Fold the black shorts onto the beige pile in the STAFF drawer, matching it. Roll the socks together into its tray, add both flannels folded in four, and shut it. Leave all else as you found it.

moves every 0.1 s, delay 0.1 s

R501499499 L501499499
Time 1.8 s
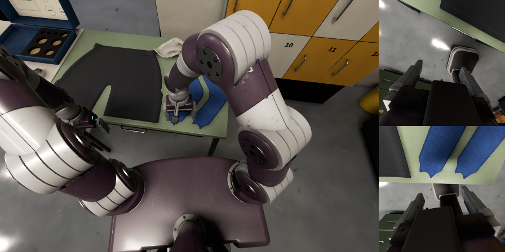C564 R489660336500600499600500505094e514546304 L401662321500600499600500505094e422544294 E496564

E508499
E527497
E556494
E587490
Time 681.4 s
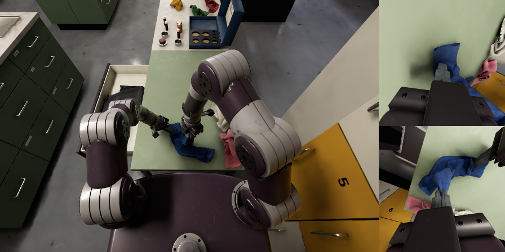C560 R501684341500600500438500579005e515563315 L473724367557582499582443499000e443618330 E500560

hold
hold
hold
hold
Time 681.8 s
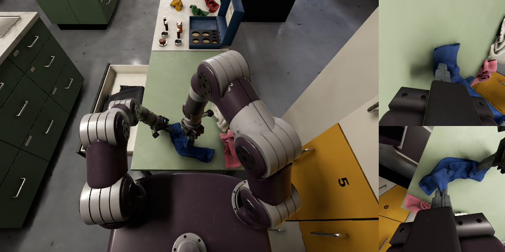C560 R501685339500600500434500575005e515564315 L473724367557582499582443499000e443618330 E500560

hold
hold
R505506493500497500500
R509513488500493500500
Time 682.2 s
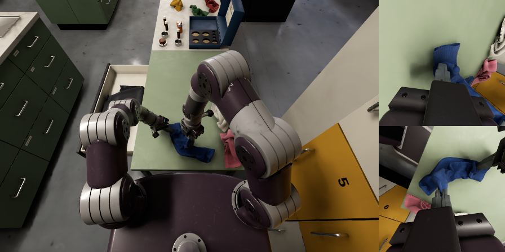C560 R501685339500600500434500575005e515564315 L473724367557582499582443499000e443618330 E500560

R510515486500492500500
R510515485500493500500
R510515486501493500500
R510515487501492500500
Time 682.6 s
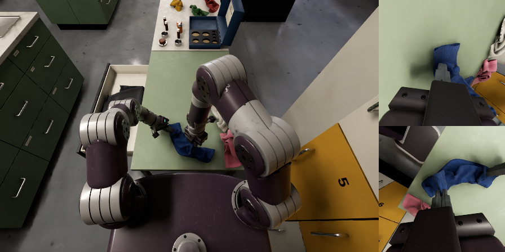C560 R506692333500600500425500567005e515567317 L473724367557582499582443499000e443618330 E500560

R511516490500492500500
R514518493500493500500
R514519495500493501500
R514519494500492501500
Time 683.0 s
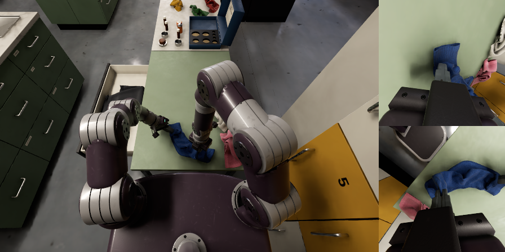C560 R511700330500600500418500558005e515573320 L473724367557582499582443499000e443618330 E500560

R514519495500492500500e506518512
R515519496501493500500e506518512
R515518498501494500500e507518511
R515517500500494500500e509518511
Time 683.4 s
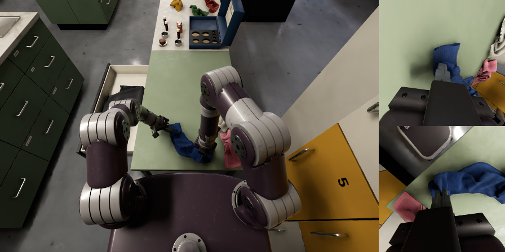C560 R517710328500600500412500548005e518581325 L473724367557582499582443499000e443618330 E500560

R515517501500494500500
R514516501501495500500
R508510500501497500500
hold
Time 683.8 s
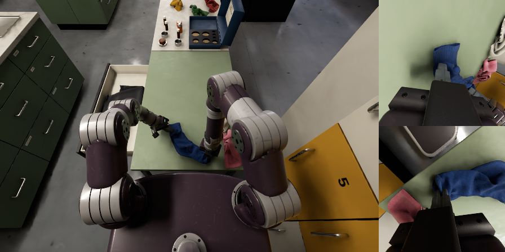C560 R523717328500600500409500540005e523589329 L473724367557582499582443499000e443618330 E500560

hold
hold
hold
R501499500
hold
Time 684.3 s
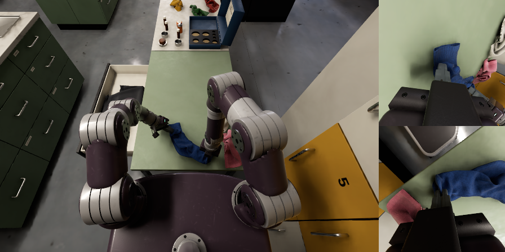C560 R523717328500600500408500540005e523590330 L473724367557582499582443499000e443618330 E500560

hold
R499500501
R495504509500497500500
R491508517500495499500
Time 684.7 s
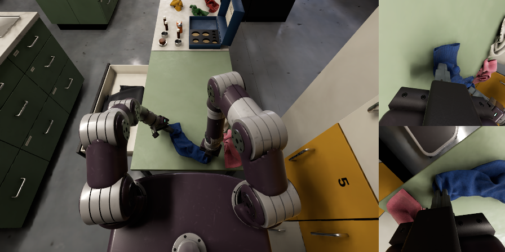C560 R523717329500600500408500540005e523590330 L473724367557582499582443499000e443618330 E500560

R490510515500496500500
R491509508500498500507
R498504502
R504500498501500500517
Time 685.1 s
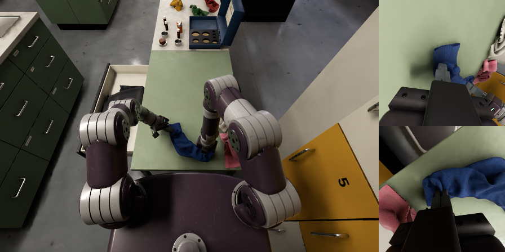C560 R519721335500600500406500535007e521594331 L473724367557582499582443499000e443618330 E500560

R506499497
R507498497500500500504
R511492495
R514486495500501500504
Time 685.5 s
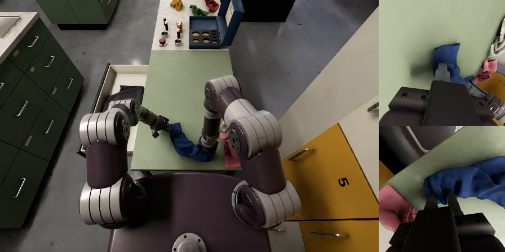C560 R521721334500600500406500535028e522594331 L473724367557582499582443499000e443618330 E500560

R513481498500505500500
R511478502500509500503
R510476505500511500500
R509478505500511500500
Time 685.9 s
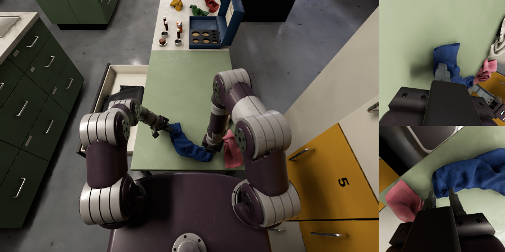C560 R526713334500600500409500542035e527586330 L473724367557582499582443499000e443618330 E500560

R505487502500507500500
R502495500
hold
hold
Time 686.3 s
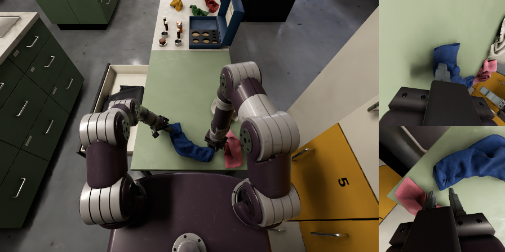C560 R529707335500600500414500551035e530580329 L473724367557582499582443499000e443618330 E500560

R508493506500507500500 L498494499500500502510
R517486513500515500503 L496489499500500504509
R522484514500518500500e521487498 L496487499500500504500
R522484514500518500500e520489496 L496486499500500505504
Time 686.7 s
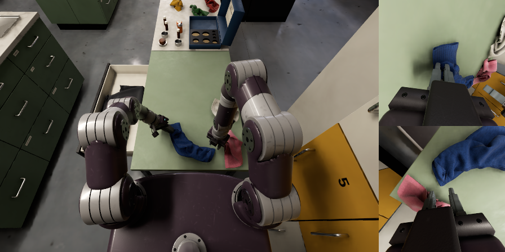C560 R533704338500600500420500560038e534578329 L472722367555583499583445499008e444615330 E500560

R521484514500518500500 L495486498500500505500
R521484514500518500500 L494486498500500504505
R520483515500518500500 L494486499500500504500
R520483515500518499503 L495487500500501505504
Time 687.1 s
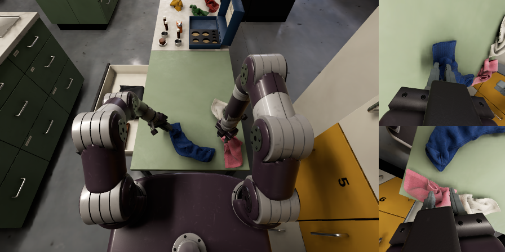C560 R542697345499600500440499580038e543572327 L469716367549587500587451499016e444607330 E500560

R521484515500518499500 L495487499500500505500
R520485514500518500500 L495486498500500505503
R518488508500517500500 L497487494500502506500
R515490503500517500500 L498489491500504506503
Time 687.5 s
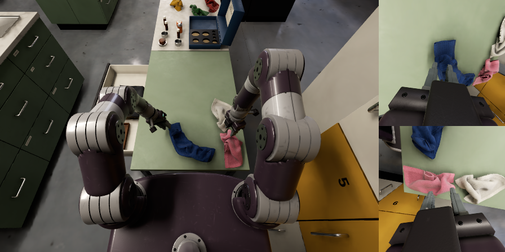C560 R550690352500600500465500594041e549568326 L467710367543590500590457499023e445599329 E500560

R514492500500517500500 L498489490501505507500
R514493500500516499500 L499489490501505507503
R514492500500516499500 L499489490501505507500
R514492501500517500500 L498489490501505507503
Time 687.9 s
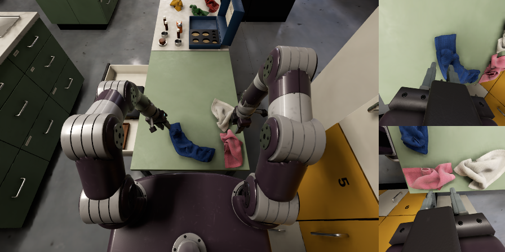C560 R557687353500600500490500600041e553566324 L466705364533594499594467492029e448592327 E500560

R514492500500517500500 L498489490501505507500
R514493500500517500500 L498489490500505507503
R514493500500517500500 L498489490500505507500
R513492500500516500500 L498489490501505507503
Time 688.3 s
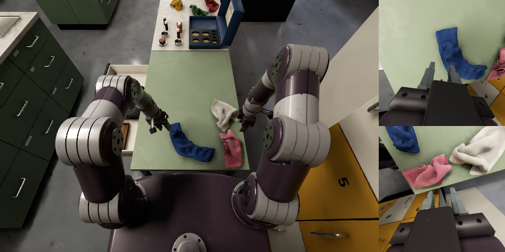C560 R563684354500600500517500599041e557564322 L465701360523597498596477484035e451584324 E500560

R513492501500516500500 L499489490501505507500
R514492501500517500500 L498489489501505507504
R514492501500517499500 L498489489501505507500
R514492500500516499500 L498489490501505507503
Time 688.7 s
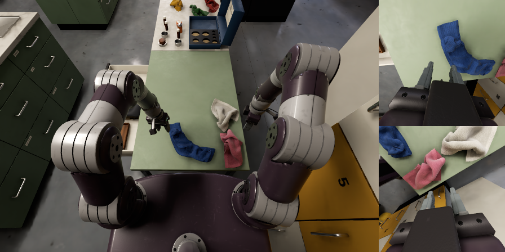C560 R570681354499600500542500591041e561563321 L464696356512599499596488476042e454578321 E500560

R513492500500516500500 L498489490500505507500
R512493500500516500500 L498490491500504507500
R508495500500510500500 L498494495501503505500
L499497498
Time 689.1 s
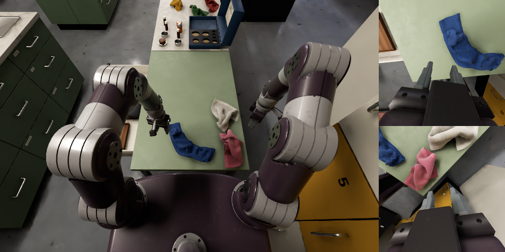C560 R576678355500600500563500578041e564561319 L464691352502600500595499469045e458572318 E500560

R499499499
L499500499
hold
hold
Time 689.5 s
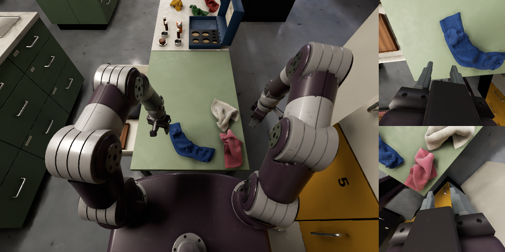C560 R576677355500600500565500576041e564561319 L463691351500600501595500468045e458572317 E500560

hold
R499499499 L499499498
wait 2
R499499499
hold
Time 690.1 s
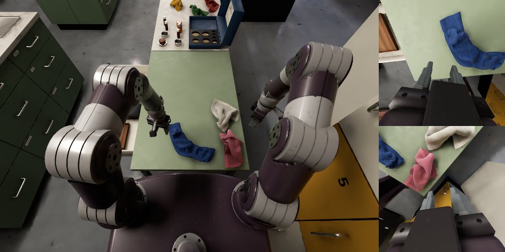C560 R576677355500600500565500576041e564561319 L463691351500600501595500468045e458572317 E500560

L509502496
L526508491500501501500
L538511487500502501500
L542512486501502501500
